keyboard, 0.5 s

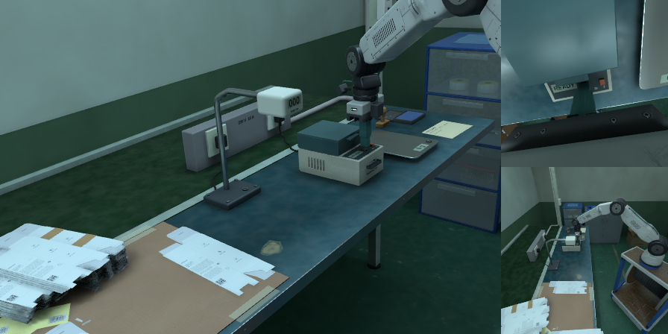R 269 497 1294, 0 100 0, 67 0 75, 0. Camera 594, -3 39 92, 100 9 0

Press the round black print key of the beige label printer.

> f13
